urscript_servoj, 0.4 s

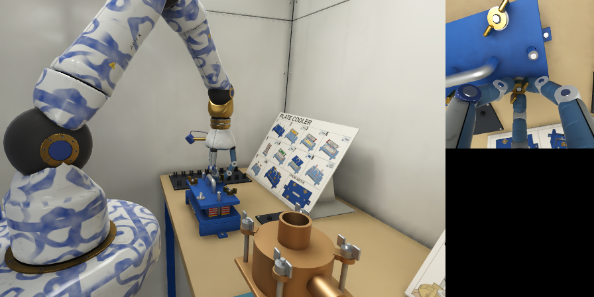R joints -9 30 14 107 -10 45 -1, 481 152 954, 0 0 -100, 88 48 0, 13, tips 0 -16 147, 13 7 147, -11 6 146. Torso joints 575. Base. Camera 53 -462 1232, 56 79 -25, 82 -57 2
servoj([-0.1601, 0.5186, 0.2358, 1.8630, -0.1669, 0.7777, -0.0201])
rq_move(231)
set_thumb([0.000, -0.016, 0.147])
set_index([0.013, 0.007, 0.147])
set_middle([-0.011, 0.006, 0.146])
set_torso([0.575])
set_base([0.000, 0.000, 0.0000])

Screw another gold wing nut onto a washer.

servoj([-0.1608, 0.5192, 0.2356, 1.8643, -0.1677, 0.7750, -0.0190])
rq_move(216)
set_thumb([0.000, -0.022, 0.147])
set_index([0.018, 0.010, 0.147])
set_middle([-0.016, 0.009, 0.146])
set_base([0.000, 0.000, -0.0004])
